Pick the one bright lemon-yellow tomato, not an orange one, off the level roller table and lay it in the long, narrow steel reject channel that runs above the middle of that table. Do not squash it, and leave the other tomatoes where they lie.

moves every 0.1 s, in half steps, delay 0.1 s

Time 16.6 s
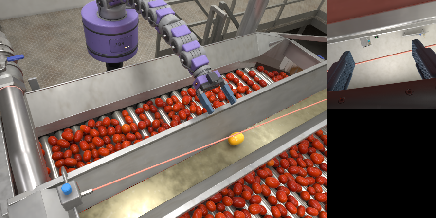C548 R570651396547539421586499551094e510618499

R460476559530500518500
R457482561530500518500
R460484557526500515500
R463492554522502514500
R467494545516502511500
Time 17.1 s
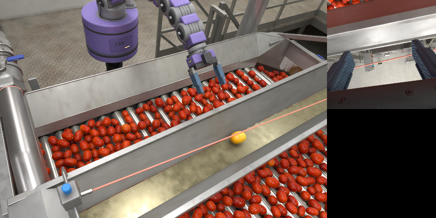C548 R560647412540563434586499552094e505598507

R473496534511500506500
R482498519506500504500
R489498505
hold
hold
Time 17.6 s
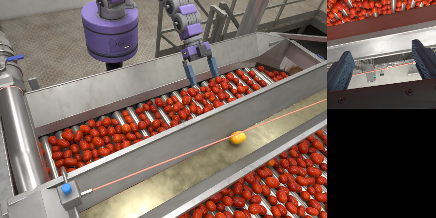C548 R556647419537569438586500552094e502593509

hold
hold
R496496502
R496496500
hold
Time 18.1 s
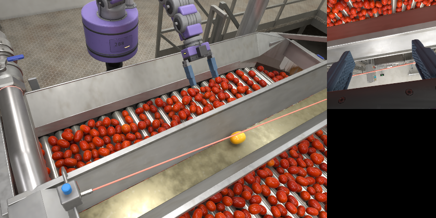C548 R556647418537569438586500551094e502593509

hold
R496496502
hold
hold
hold
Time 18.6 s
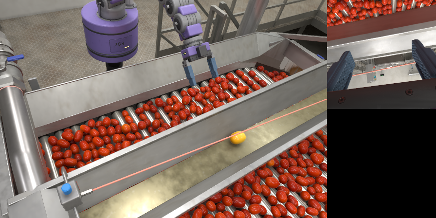C548 R556647418537569438586500551094e502593509

done
